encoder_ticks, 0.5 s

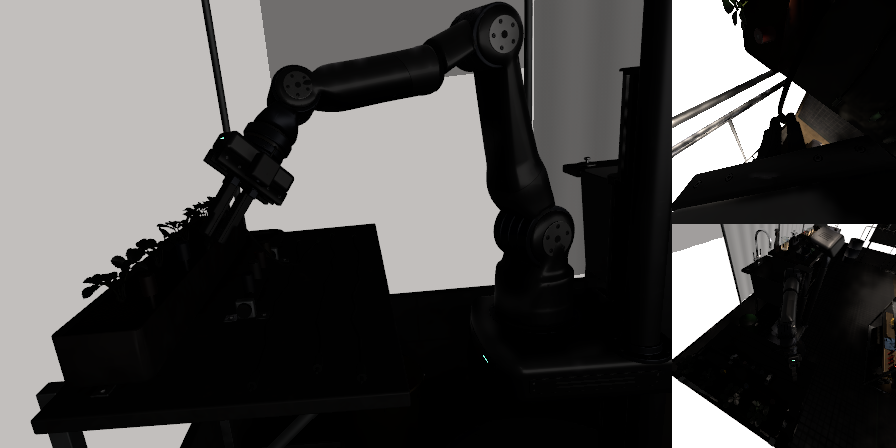R joints -23 21 74 23 45 63, 573 281 192, 50 51 -71, -57 -43 -70, 11. Torso joints 341. Base. Camera 379 865 348, 6 -96 -27, -99 -3 -11
1790,2287,2886,2311,2560,2763,11,341,0,0,2048

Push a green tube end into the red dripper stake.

1757,2362,2726,2008,2648,2687,0,341,0,0,2048
